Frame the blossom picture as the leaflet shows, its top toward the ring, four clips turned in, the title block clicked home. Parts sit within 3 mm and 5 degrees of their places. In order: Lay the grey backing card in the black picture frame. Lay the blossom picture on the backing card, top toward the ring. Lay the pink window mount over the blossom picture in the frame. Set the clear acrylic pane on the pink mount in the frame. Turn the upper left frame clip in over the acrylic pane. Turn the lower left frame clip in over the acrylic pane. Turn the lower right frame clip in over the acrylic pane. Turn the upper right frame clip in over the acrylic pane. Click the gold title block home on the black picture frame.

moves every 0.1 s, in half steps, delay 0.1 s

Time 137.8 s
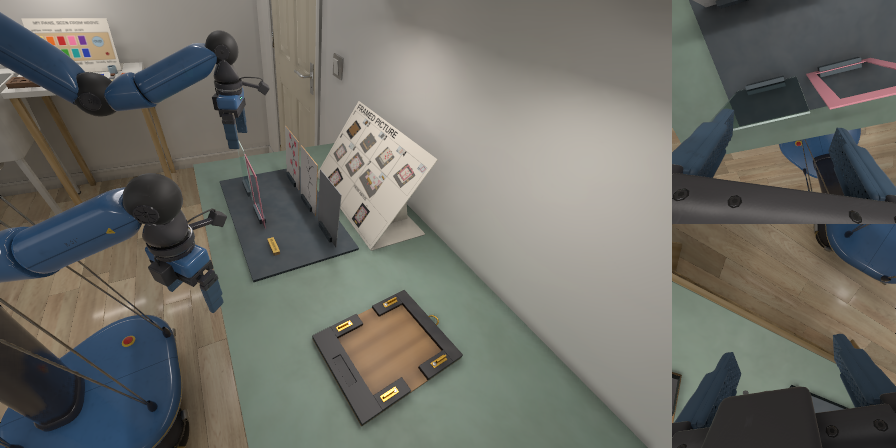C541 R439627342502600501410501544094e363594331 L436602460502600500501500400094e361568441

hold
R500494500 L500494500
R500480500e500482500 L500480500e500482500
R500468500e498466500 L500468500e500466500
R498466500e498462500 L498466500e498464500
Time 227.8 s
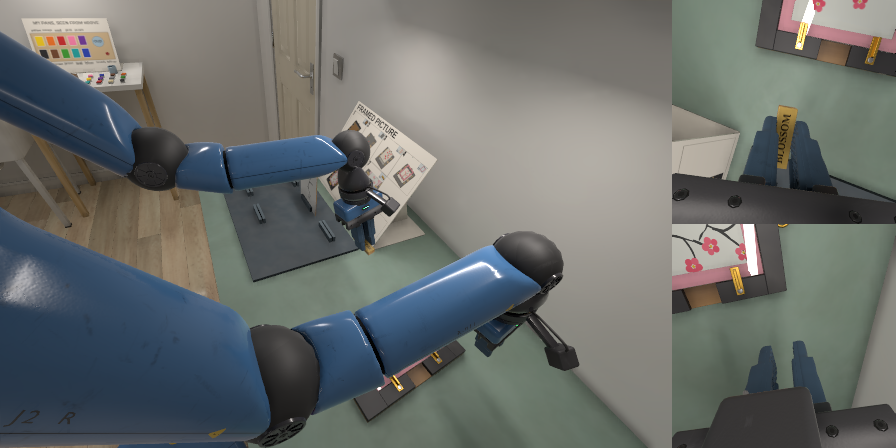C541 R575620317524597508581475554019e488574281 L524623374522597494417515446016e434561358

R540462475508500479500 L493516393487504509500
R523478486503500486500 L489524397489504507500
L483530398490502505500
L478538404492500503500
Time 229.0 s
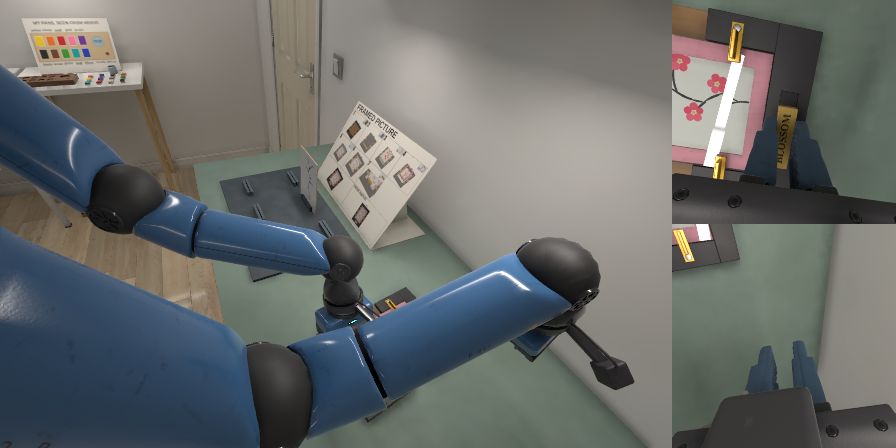C541 R585612312540591514575459552019e487575277 L514646321513597478415500448016e430567339

hold
L503500492507500493500
L507502487515500487500
L507504487517498485500
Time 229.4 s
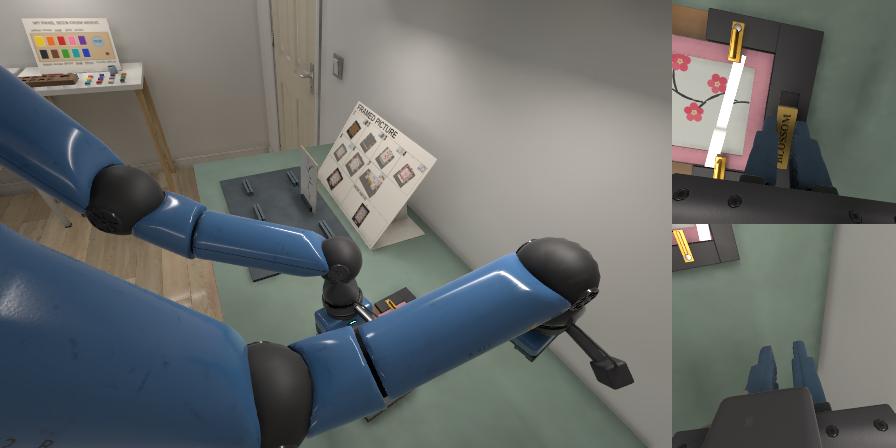C541 R585612312540591514575459552019e487575277 L515646321515597479415502448016e429568338

L505504490513498489500
L503504494506500495500
L502504498
L500504502
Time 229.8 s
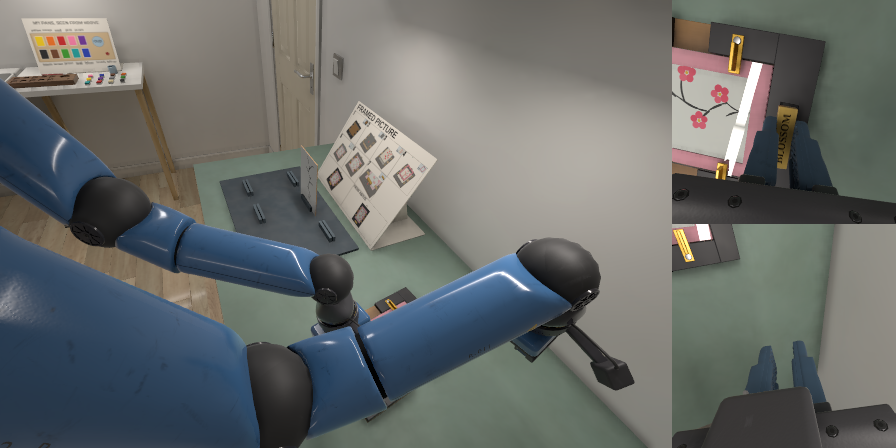C541 R585612311540591514575459552019e487575277 L516647318522597489416514448016e426570335

L500504500
L498504496
L497502492498500502500
L499502494487500509500
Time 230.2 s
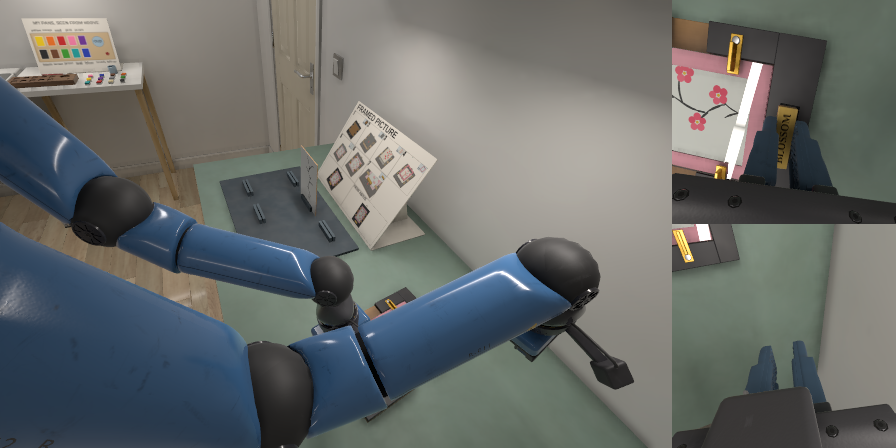C541 R585612312540591514575459552019e487575277 L516648318522597489416514448016e426570335

L502504498478500518500
L502504502483500515500
L502502504
hold
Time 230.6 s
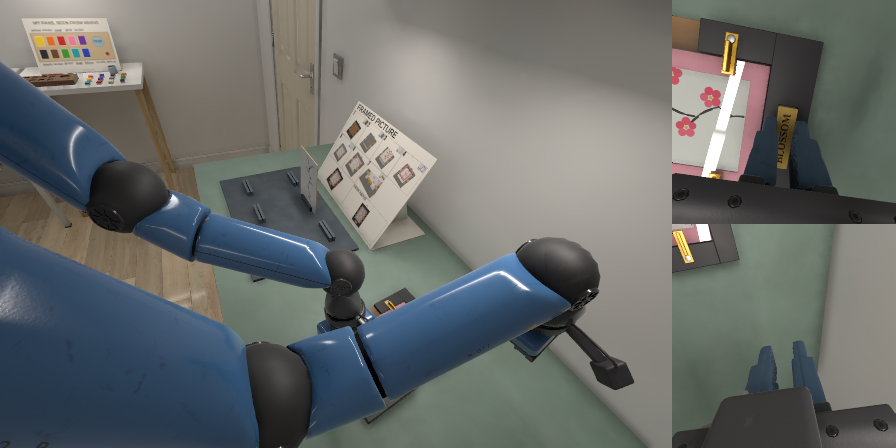C541 R585612312540591514575459552019e487575277 L516649318514597478415500448016e433564337

hold
hold
hold
L500508500
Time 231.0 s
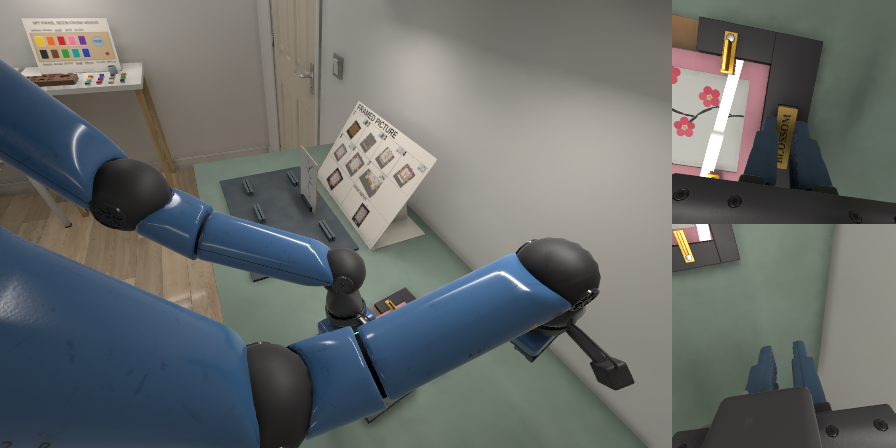C541 R585611311540591514575459552019e487575277 L516649318514597478415500448016e434564337

L498514500
L498518500
L498524500
hold
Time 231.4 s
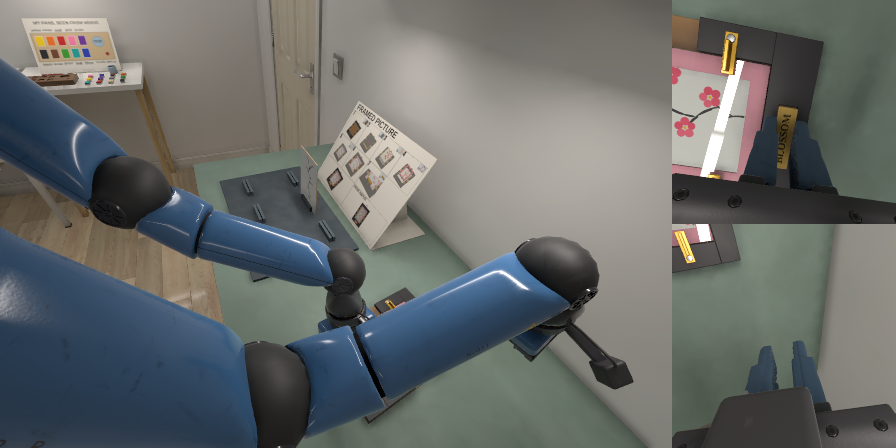C541 R584611312540590514575459552019e487575277 L516649318514596478415500448016e435562337

hold
L498514502
L498506502
L498500500
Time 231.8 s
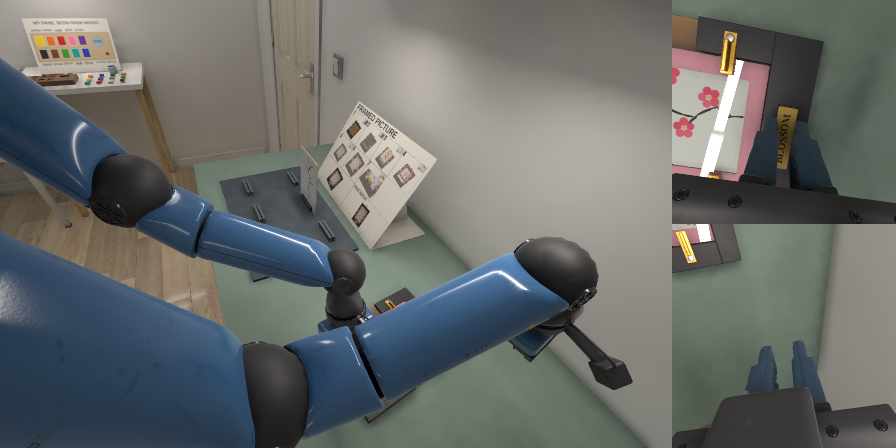C541 R584611311540590514575459552019e487575277 L516650318514597478415500448016e435562337

L498496500
L498492500
hold
L500492500
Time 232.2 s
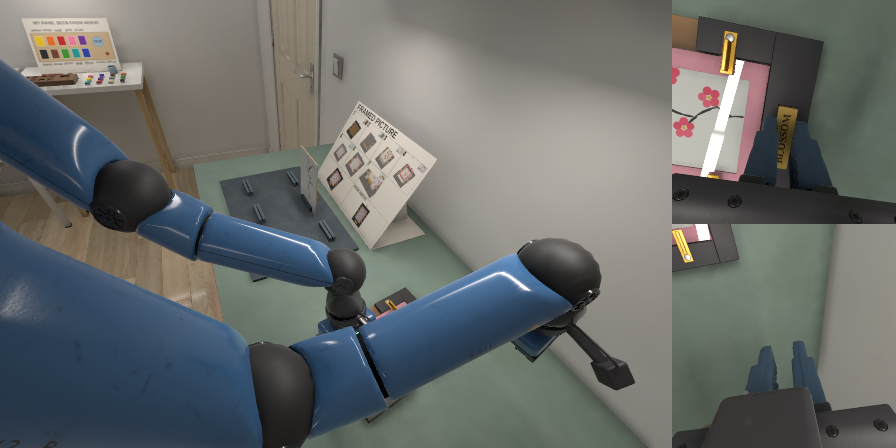C541 R585612312540591514575459552019e488576277 L516649318513597478415500448016e433564337

hold
hold
L502498500
hold
L500500500
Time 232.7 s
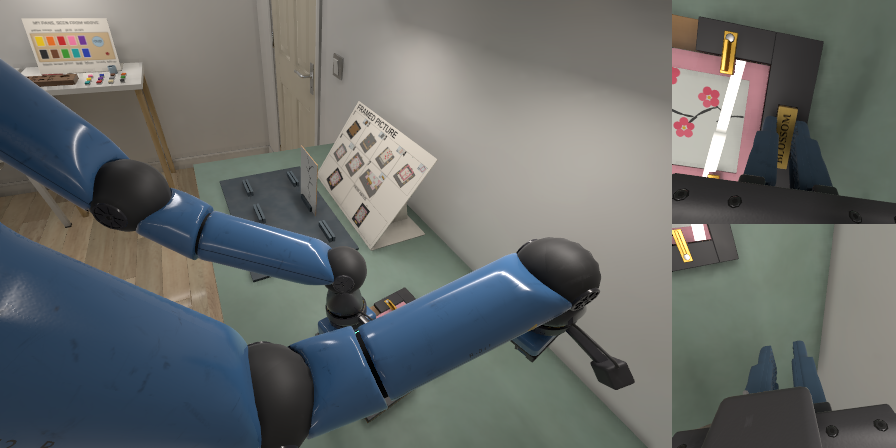C541 R585612312540591514575459552019e487575277 L516649318513597477415499448016e433564337

L500502500502500498517
hold
hold
hold
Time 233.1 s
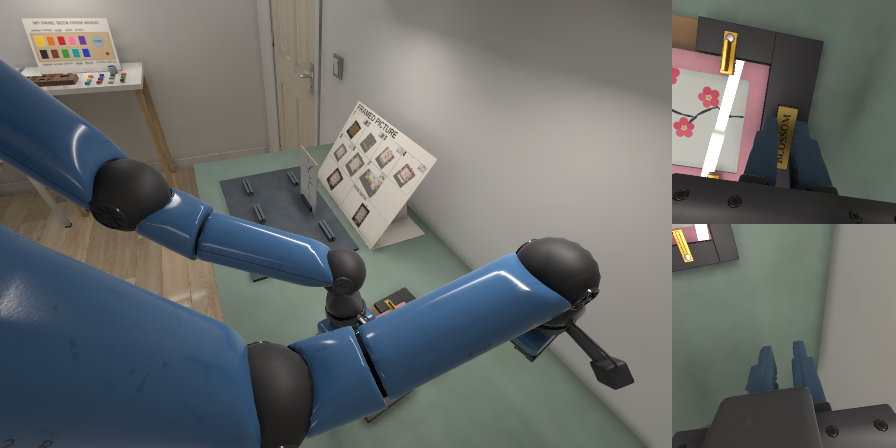C541 R585612312540591514575459552019e487575277 L516649318513597478415500448016e434564337

L498502500
hold
L500498500
L498482504
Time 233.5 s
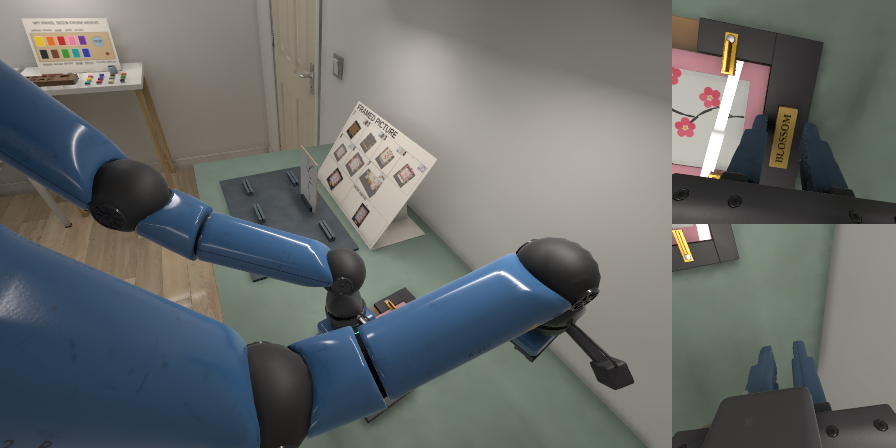C541 R585612312540591514575459552019e487575277 L516649318514597478415500448033e433564337

L497464510
L507446517498500502500
L518434520498502504500
L528432523499502506500
